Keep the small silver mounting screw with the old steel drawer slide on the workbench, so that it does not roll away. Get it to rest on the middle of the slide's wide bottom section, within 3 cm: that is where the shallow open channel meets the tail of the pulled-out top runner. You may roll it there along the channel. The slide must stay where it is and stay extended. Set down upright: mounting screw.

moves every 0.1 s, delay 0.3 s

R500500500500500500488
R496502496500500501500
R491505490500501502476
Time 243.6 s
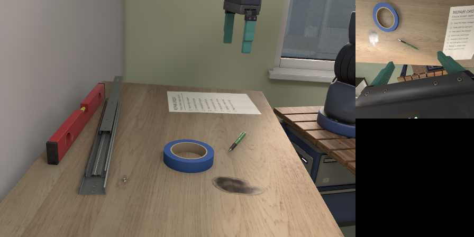C523 R542547475500600500476500597110e640430526

R482509482499502503500
R475512475499502504488
R469516469499502504500
R465519464499502504487
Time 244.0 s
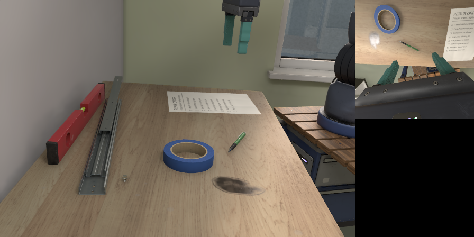C523 R539548472498600500477500597086e637430524

R462522461499503504500
R461522460499502504488
R461523460499502505500
R461524461499502505488
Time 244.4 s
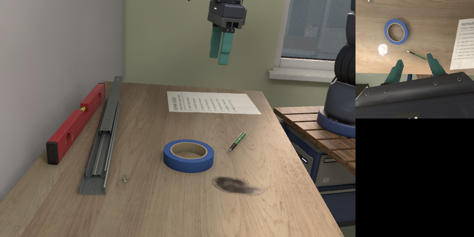C523 R528554461494600499479500598061e627432518

R462525460499503505500
R462526461499503504493
R463527462499502504500
R463528463499502505500
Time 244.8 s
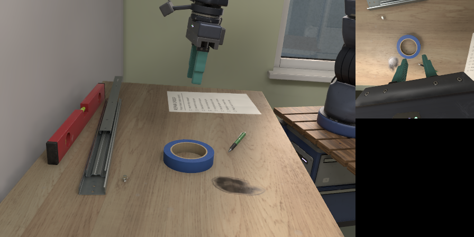C523 R514563446488599498482500598037e612438507

R463530464499502505500
R464531464499502505500
R466534465499502504500
R468536467499502505500
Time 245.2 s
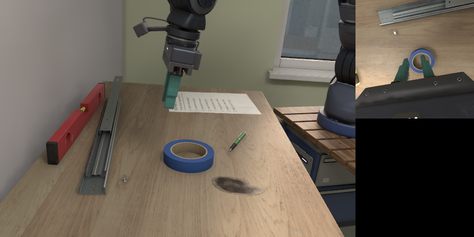C523 R498574430482598498486500599030e595449492

R472536472499502505500
R477532478499502505500
R485525484500502504500
R490519490500502504500
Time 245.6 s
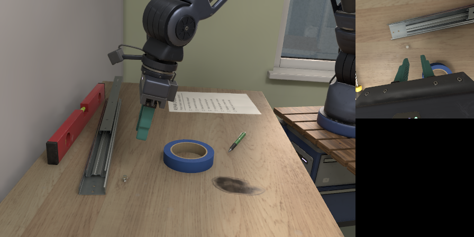C523 R486587418477597497489500599030e584460480

R495511495
R498505497
hold
hold
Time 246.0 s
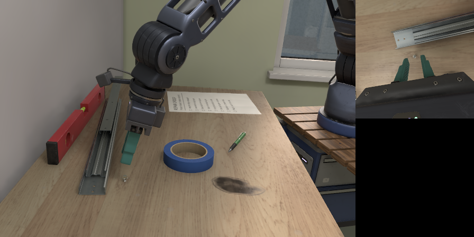C523 R482596413473596498491500600030e581465473

hold
R499511501
R499521501500500500497
R499526501
R500521500
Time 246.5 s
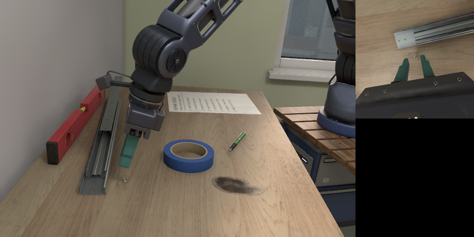C523 R482596413472596498491500600030e580466473

R500514500
R500509500500500500497
R500504500
R500502500500500500497
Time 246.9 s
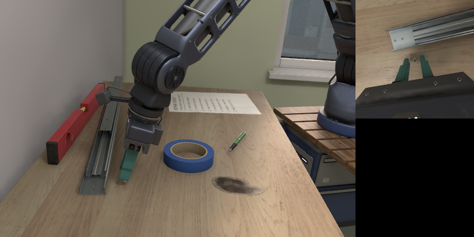C523 R481604413472596498491500600027e578469470

hold
R500500500500500500497
hold
R500499500500500500497
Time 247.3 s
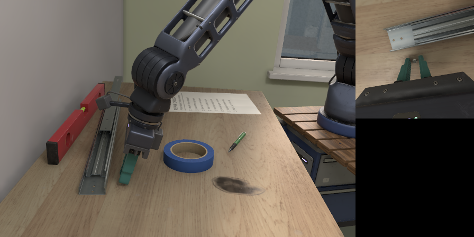C523 R481606413472596498491500600021e577470470

hold
R500500500500500500497
hold
R500500500500500500497
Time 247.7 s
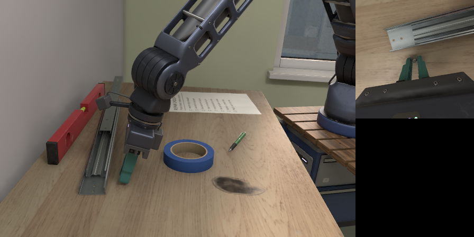C523 R481606413472596498491500600015e577470470

hold
hold
hold
R500500500500500500497
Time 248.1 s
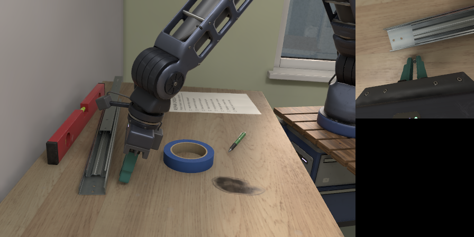C523 R481606413472596498491500600010e577470470

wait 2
R500492502
R498483505
R495473513
R491470522
R486470535
R482475544
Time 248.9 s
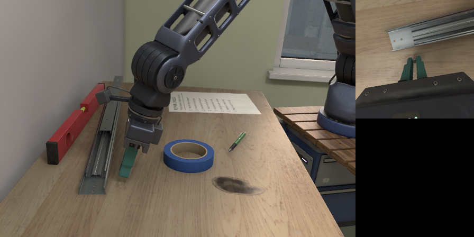C523 R480601414472596498491500600010e578468472

R478482552
R477490554
R476498556
R477504554
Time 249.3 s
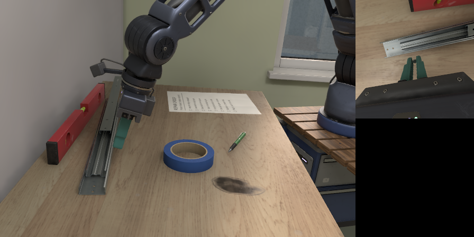C523 R474591429472596498491500600010e578462483

R480509547
R484511538
R490511526
R493509517
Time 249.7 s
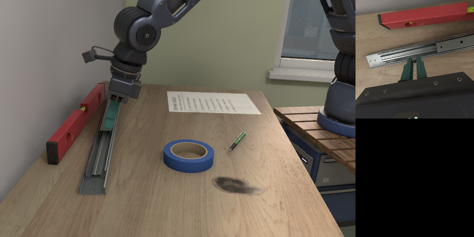C523 R466591447472596498491500600009e575461491

R497505508
hold
hold
hold
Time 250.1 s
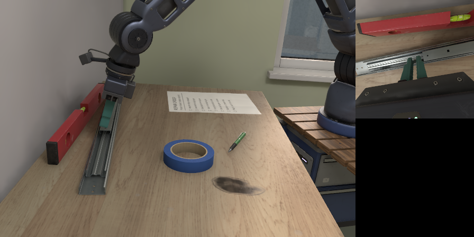C523 R462596457473596498491500600010e570463496

R500507500
R499514500
R499518500
R500515500
R500510500
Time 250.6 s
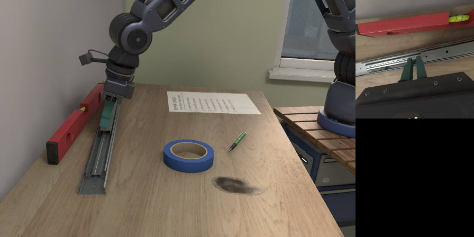C523 R462597457472596498491500600010e569464495

R500506500500501500500
hold
hold
hold
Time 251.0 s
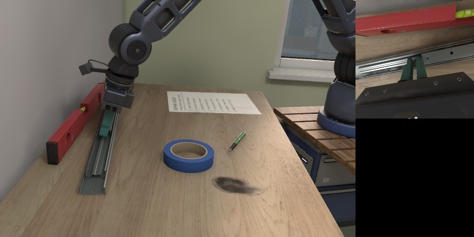C523 R462602457473596498491500600010e568465495

R500500500500500500504
hold
hold
hold
R500499500
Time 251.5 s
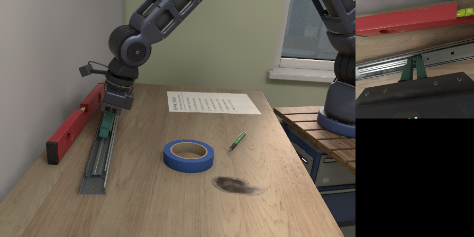C523 R462603457473596498492500600010e567466494

R500495500
R500489500
R500482500
R501475500500500500516
R506467502
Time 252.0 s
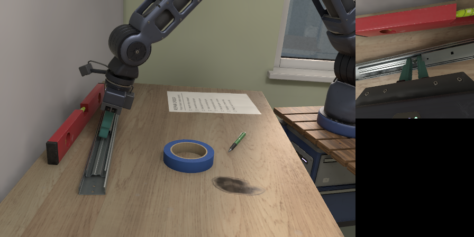C523 R462601457473596498492500600014e568465494

R511462504500500500540
R517462507500500500540
R519468507500500500527
R515480506
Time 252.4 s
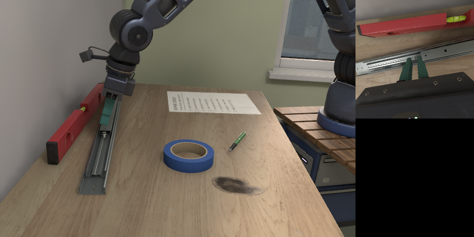C523 R463592457473596498492500600022e571462496

hold
hold
hold
hold
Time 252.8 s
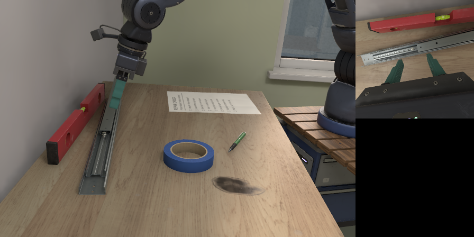C523 R469581460472596498492500600060e580454500

hold
hold
hold
hold
R500499500
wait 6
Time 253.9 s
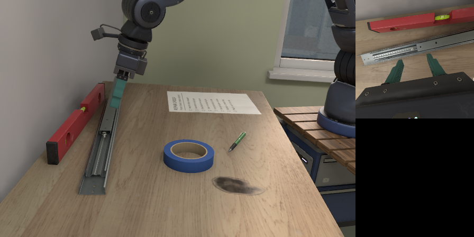C523 R469581460472596498492500600060e581454500

hold
hold
hold
hold
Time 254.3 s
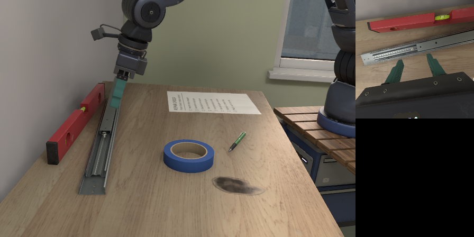C523 R469581460472596498492500600060e581454500

done
